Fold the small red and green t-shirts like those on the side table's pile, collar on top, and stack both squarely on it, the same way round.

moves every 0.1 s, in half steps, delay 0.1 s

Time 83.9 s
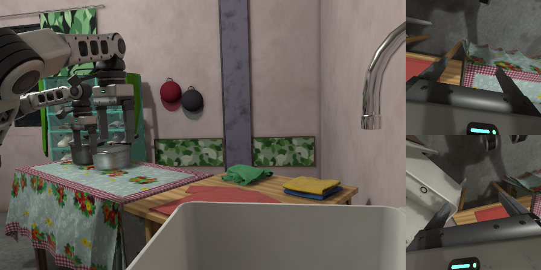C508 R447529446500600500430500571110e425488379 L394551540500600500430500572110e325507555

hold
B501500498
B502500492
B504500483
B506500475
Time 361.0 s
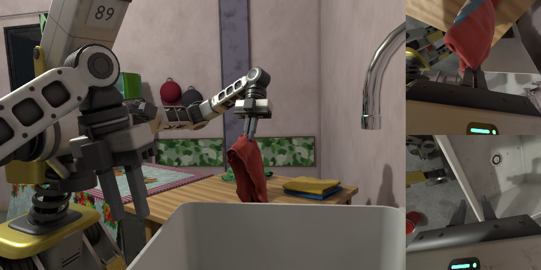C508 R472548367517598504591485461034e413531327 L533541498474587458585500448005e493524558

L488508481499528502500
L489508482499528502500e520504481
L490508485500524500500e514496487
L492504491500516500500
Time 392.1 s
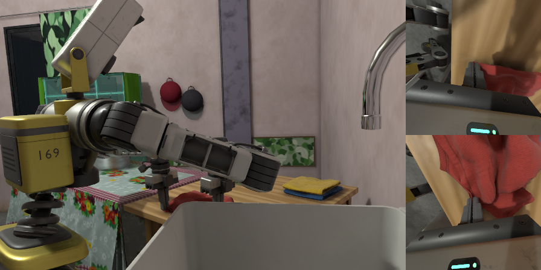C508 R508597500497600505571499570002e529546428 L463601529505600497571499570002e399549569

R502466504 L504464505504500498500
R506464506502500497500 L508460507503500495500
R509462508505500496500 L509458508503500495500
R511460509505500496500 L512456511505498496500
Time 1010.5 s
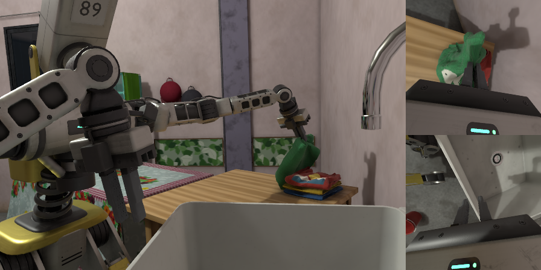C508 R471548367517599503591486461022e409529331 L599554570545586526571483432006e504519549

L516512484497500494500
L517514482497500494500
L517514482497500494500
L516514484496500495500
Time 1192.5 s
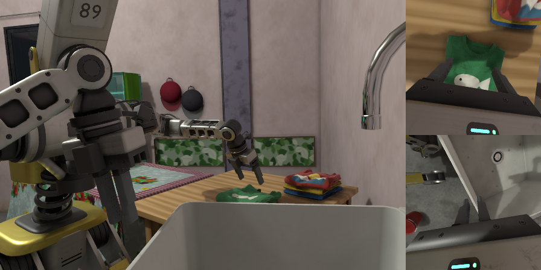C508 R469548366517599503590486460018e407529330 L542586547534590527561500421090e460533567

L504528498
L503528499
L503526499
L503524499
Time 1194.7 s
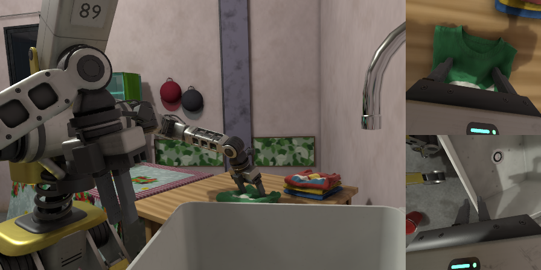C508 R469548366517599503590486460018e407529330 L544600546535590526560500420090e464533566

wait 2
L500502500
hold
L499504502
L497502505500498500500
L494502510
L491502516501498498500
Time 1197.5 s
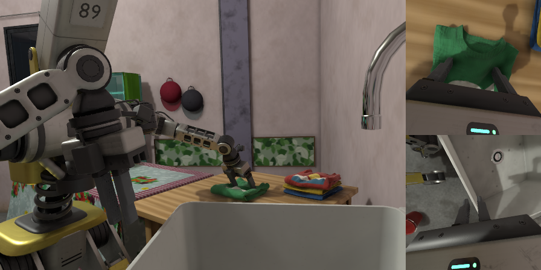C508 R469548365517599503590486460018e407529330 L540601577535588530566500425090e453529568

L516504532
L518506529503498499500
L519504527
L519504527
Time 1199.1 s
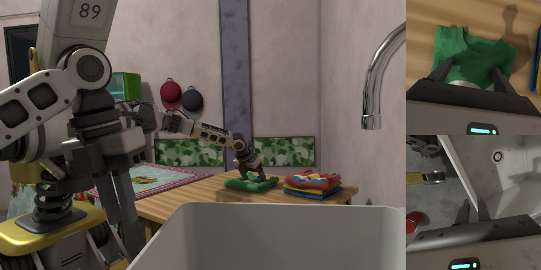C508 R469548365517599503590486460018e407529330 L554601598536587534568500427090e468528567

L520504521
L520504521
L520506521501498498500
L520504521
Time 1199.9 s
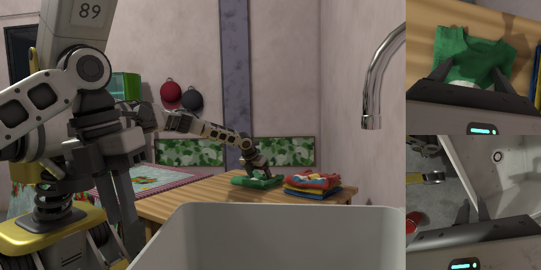C508 R469548365517599503590486460018e407529330 L562601607537586535569499428090e479528563

L514504512
hold
hold
L502504501
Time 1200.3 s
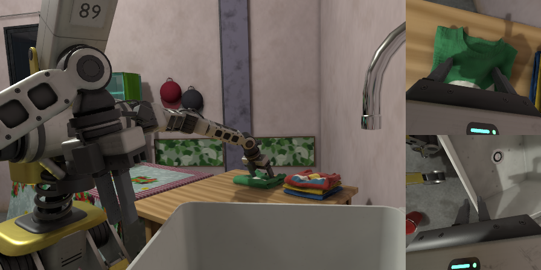C508 R469548365517599503590486460018e407529330 L565601610538585536569500428090e483528562

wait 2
L501488498
L500476496
L500470496
L500466496
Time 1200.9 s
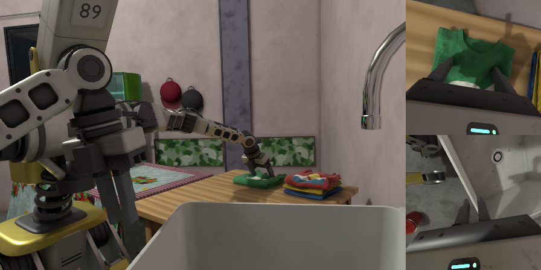C508 R469548366517599503590486460018e407529330 L565598610538585536569500428090e482528563

L501468494
L501470494500498500493
L502472492
L503474490502498501488
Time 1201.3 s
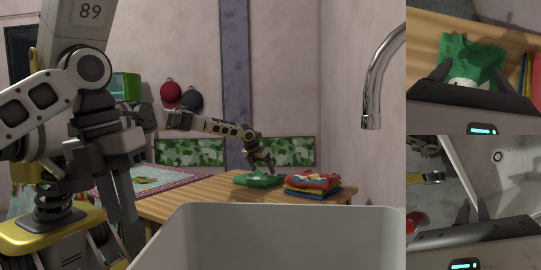C508 R469548366517599503590486460018e407529330 L565590608537585536570500428083e478526564

L504476489
L509476484502498501493
L511478481501498503500
L515478478502498504493
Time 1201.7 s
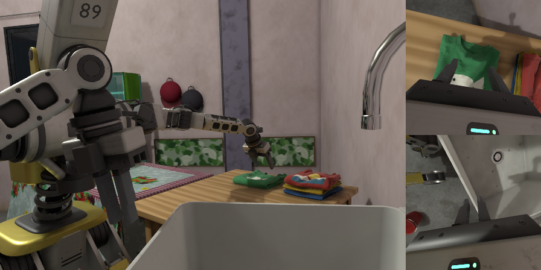C508 R469548366517599503590486460018e407529330 L566586606536585538571501429070e478525564

L516480477
L517480475502498501493
L519480474502496501500
L520482473503496502493
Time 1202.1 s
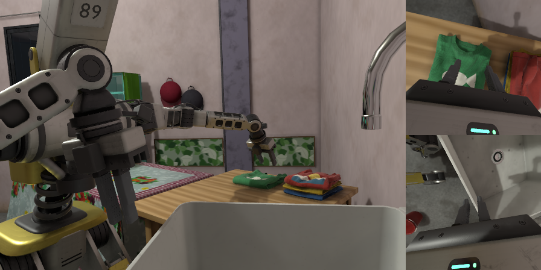C508 R469548366517599503590486460018e407529330 L569581601534585539571503430056e481524563

L522484469
L521486471501498503500
L513492482
hold
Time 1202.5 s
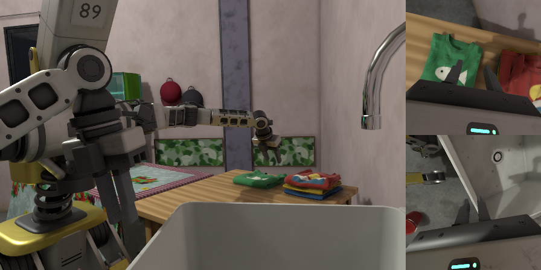C508 R469548366517599503590486460018e407529330 L574577594532585541573506432049e486522561

L500500500
hold
L500502500
L501516503
L500532504
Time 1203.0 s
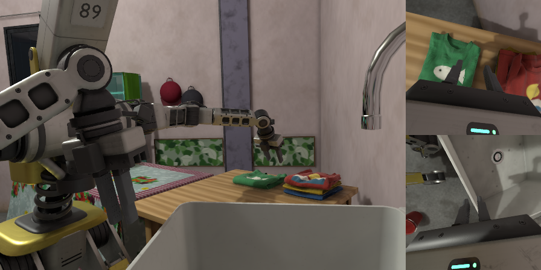C508 R469548366517599503590486460018e407529330 L574577594532585541573506432049e486522561

L501536505
L501534505
L501532503
L499532502
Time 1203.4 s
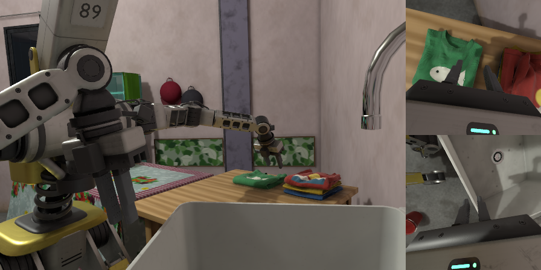C508 R469548366517599503590486460018e407529330 L574584595532585541573506432049e487522560

L499530502
L500528500
L501524498
L500524500
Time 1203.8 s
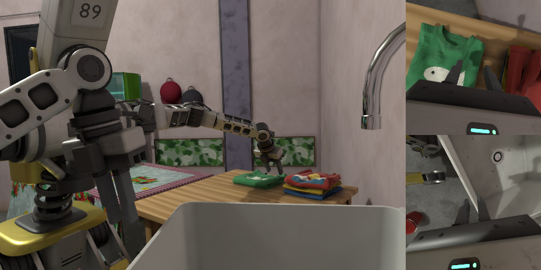C508 R469548366517599503590486460018e407529330 L574591595532585541573506432049e489522559

L499524502
L500522500
L500520500
L500520500
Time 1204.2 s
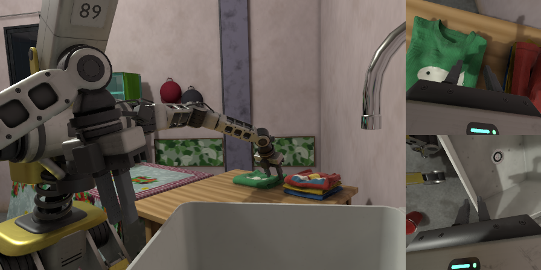C508 R469548366517599503590486460018e407529330 L575596595532585541573506432049e492522558

L500518500
L501516498
hold
hold
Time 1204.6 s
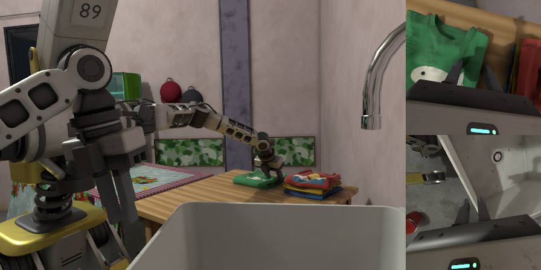C508 R469548366517599503590486460018e407529330 L575600595532585541573506432049e494522557

hold
L500502500
L500504500
L500506500
L500506500
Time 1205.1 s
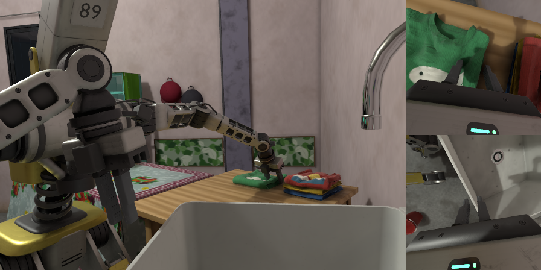C508 R469548366517599503590486460018e407529330 L574600595532585541573506432049e494522556

L500506500
hold
hold
L500504500
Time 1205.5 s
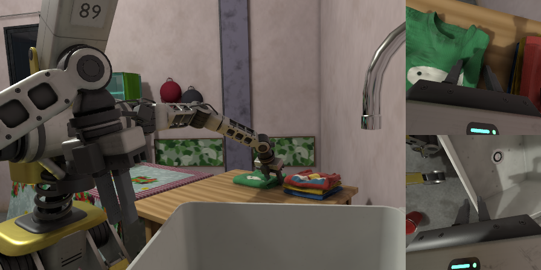C508 R469548365517599503590486460018e407529330 L574601595532585542573506432049e495522556

hold
L500504500
L499504502
L496504502
L495506504500500500495
L494506506
L494504506498500499494
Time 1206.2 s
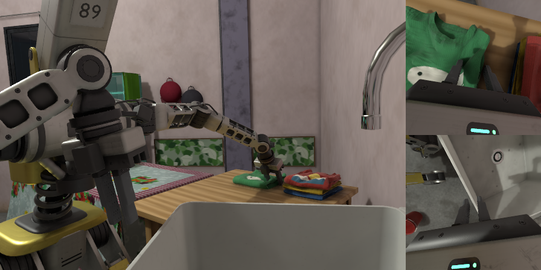C508 R469548365517599503590486460018e407529330 L574601596532585542573506432044e494522556

L492506507
L493506505500500500495
L492506507
L493506508499500502494
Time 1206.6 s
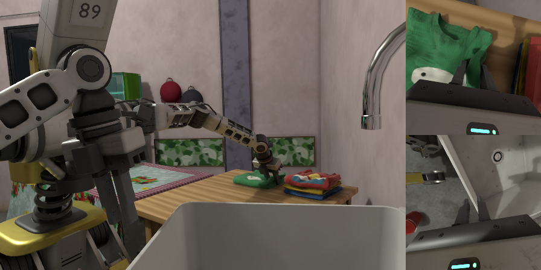C508 R469548365517599503590486460018e407529330 L573601596532585542573506432033e493522557

L491506508
L492508507500500500494
L492508507
L493508508499500502494
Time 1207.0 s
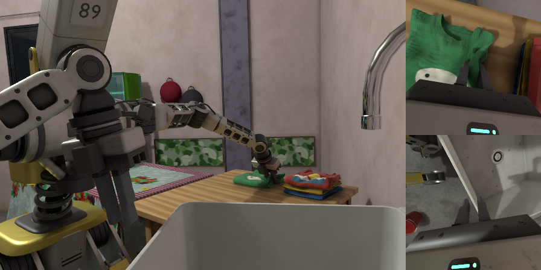C508 R469548365517599503590486460018e407529330 L572601597533585542573506432021e492522557

L492508507
L493508505499498502492
L494508506499498502492
L496508502499500502495
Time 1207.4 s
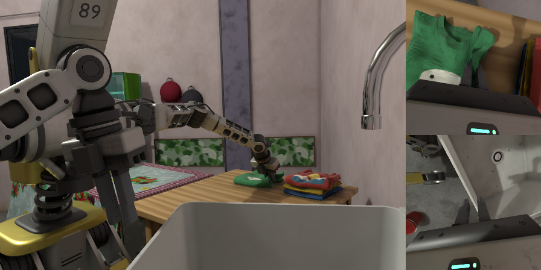C508 R469548365517599503590486460018e407529330 L571601598532585542573506432009e492522558

hold
hold
hold
L496508502
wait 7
L496506502
L496504502
L496500502
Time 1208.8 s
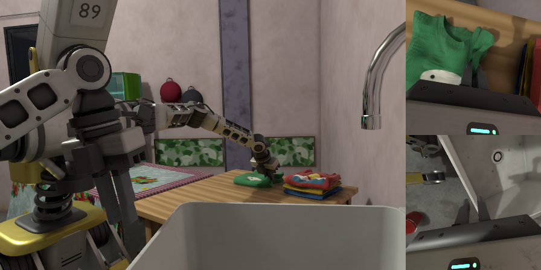C508 R469548365517599503590486460018e407529330 L571601598532585542573506432008e491522558

L496496502
L498490503500500500500
L499484502
L499480502
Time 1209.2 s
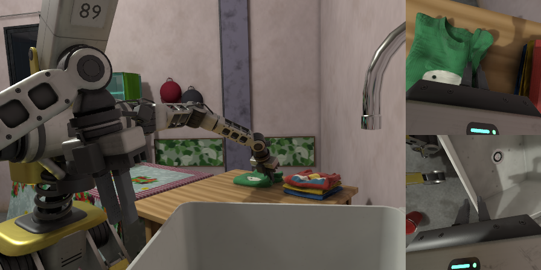C508 R469548366517599503590486460018e407529330 L571600599532585542573506432008e490522559

L499478502
L497478501
L498478499
L499484502
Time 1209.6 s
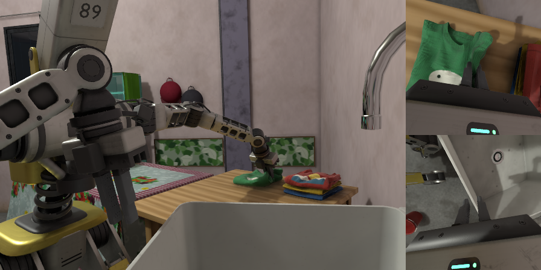C508 R469548366517599503590486460018e407529330 L570595599532585542573506432008e488522560

hold
hold
hold
hold
L501490498
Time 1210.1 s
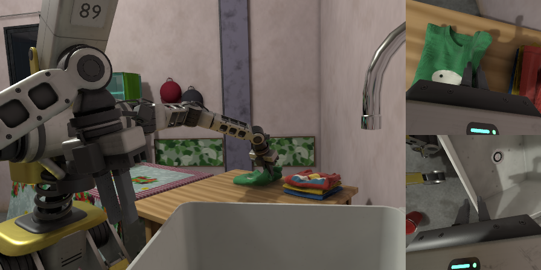C508 R469548366517599503590486460018e407529330 L570593599532585542573506432008e487521561

L501480498
L501476498
L501476498
L502476497
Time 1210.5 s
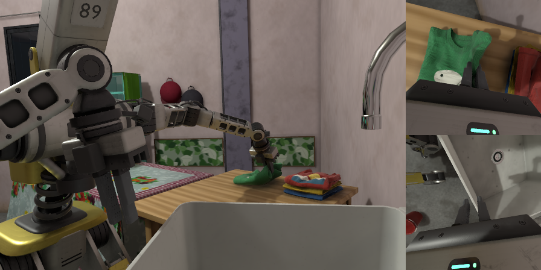C508 R469548366517599503590486460018e407529330 L570589599532585542573506432008e485521561

L504478493
L506480494
L506482494
L506484494
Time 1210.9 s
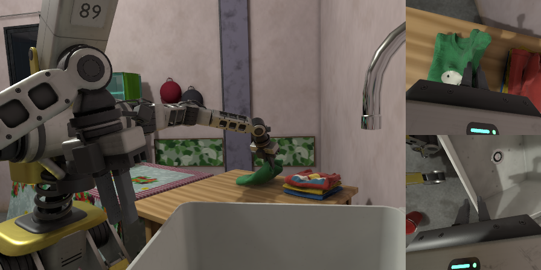C508 R469548366517599503590486460018e407529330 L571585598532585542573506432008e485521562

L506486494
L507486492501502498500
L508488491
L510488490501500498500
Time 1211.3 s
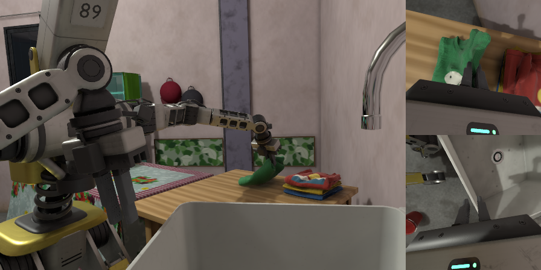C508 R469548366517599503590486460018e407529330 L573581596533585542573506431008e485521562

L513488489501500498500
L512488486
L513490485501500498500
L516490484
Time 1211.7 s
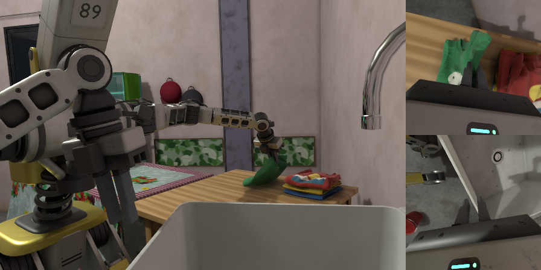C508 R469548366517599503590486460018e407529330 L575579594534584542573505431008e486520561

L518492485501500498500
L519492483501500498500
L520492481501500498500
L520494481501500498500
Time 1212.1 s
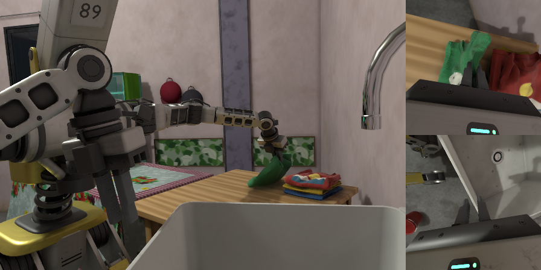C508 R469548366517599503590486460018e407529330 L579577590535583543573505432008e488520560

L520496481
L511498488501500498500
L505498496
hold
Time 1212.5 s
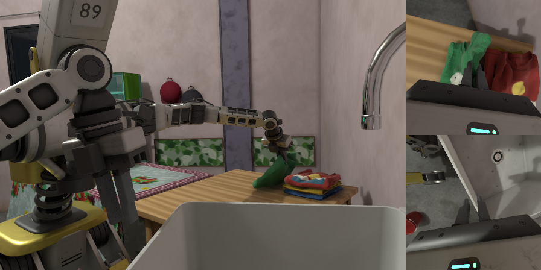C508 R469548366517599503590486460018e407529330 L582576587536583543573504432008e491520558

hold
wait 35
L507498492
L512496486
L516494484499500497500
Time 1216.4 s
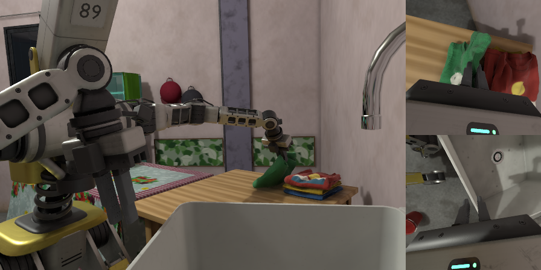C508 R469548366517599503590486460018e407529330 L583576586536583543573504432008e492520558

L515492486
L515492486
L515494486499500497500
L514494487
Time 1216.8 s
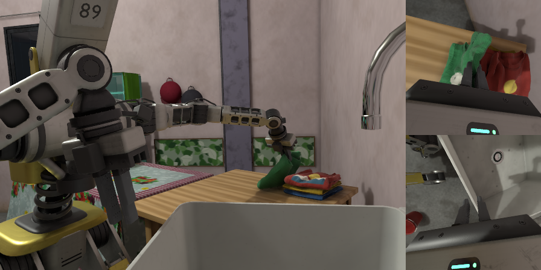C508 R469548366517599503590486460018e407529330 L587574583537582543573503432008e495520556

L514492487
L515492486501502498500
L515492486499502497500
L514492487499500497500
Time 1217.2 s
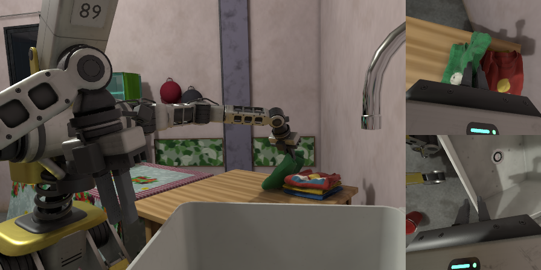C508 R469548366517599503590486460018e407529330 L589573580538582543573502431008e496520555

L514492487
L514492487499500497500
L513492489
L513490489
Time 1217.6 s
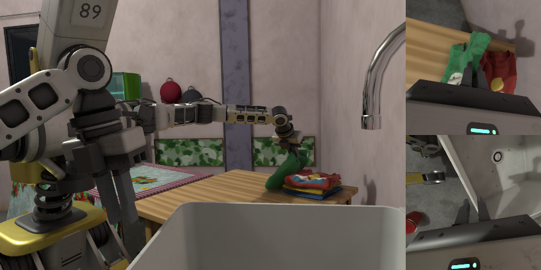C508 R469548366517599503590486460018e407529330 L592571577540582542573500432008e499520553

L512490486498500499500
L511492488499500497500
L511492488499500497500
L513490489
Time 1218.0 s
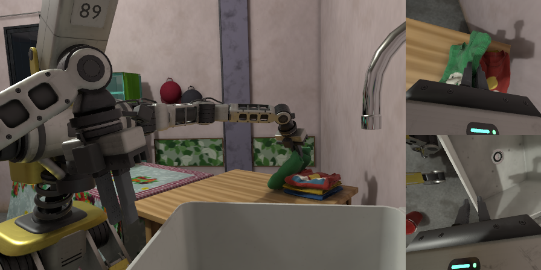C508 R469548366517599503590486460018e407529330 L595570575541581542573499432008e501520552

L513490489498500499500
L510490490498500496500
L510490490
hold
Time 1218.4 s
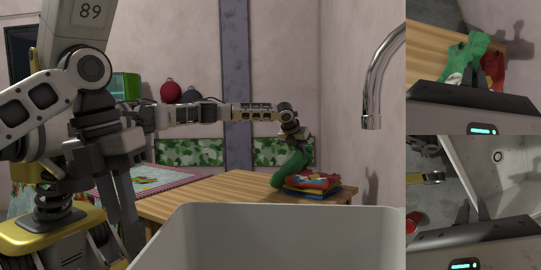C508 R469548366517599503590486460018e407529330 L598568572542581541573497432008e502520550

L502498497
L500498500
hold
hold
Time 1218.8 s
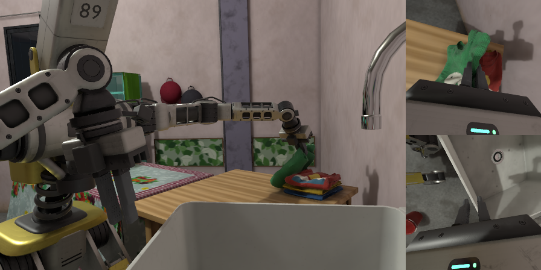C508 R469548366517599503590486460018e407529330 L598567572542581541573496432008e503519550

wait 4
L504496498
L506494494
L508492491499500497500
L508490493
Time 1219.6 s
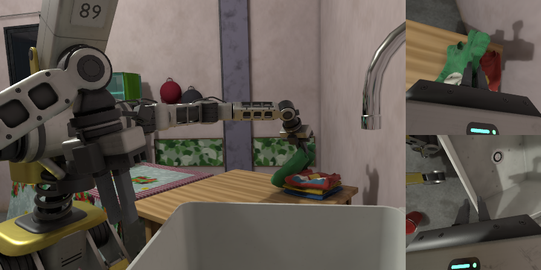C508 R469548366517599503590486460018e407529330 L599566571542581541573496432008e504519549

L508490493
L507492492
L507492492
L508490493499500497500
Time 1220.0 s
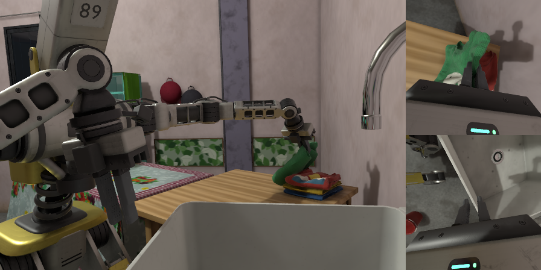C508 R469548366517599503590486460018e407529330 L601564569543581540573495432008e505519547

L508490493
L508490493
L508492491
L508492491499500497500
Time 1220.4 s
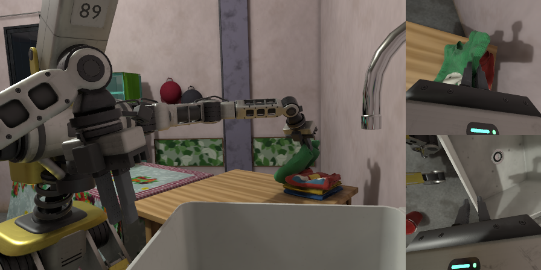C508 R469548366517599503590486460018e407529330 L602562568544580540573494432008e506519547

L508490493
L507492495
L505496496
hold
